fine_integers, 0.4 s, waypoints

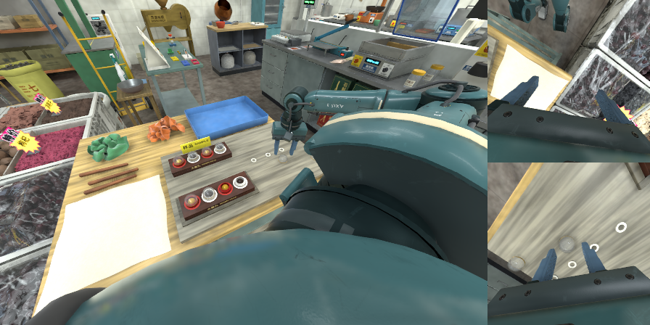R 285 -505 72, -1 1 -100, 77 64 0, 49. L 337 245 245, 0 0 -100, 0 100 0, 110. Base. Head -47 47. Camera 84 -59 507, 46 -50 -73, -73 -68 0
28544,-50490,7160,-13362,-28332,-32,4931,33664,24540,24527,-11,31408,-3,11000,0,0,0,-8217,8208

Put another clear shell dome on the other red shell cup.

28413,-51122,6735,-13369,-28353,49,4931,33660,24557,24519,-9,31412,2,11000,4,0,0,-8213,8206
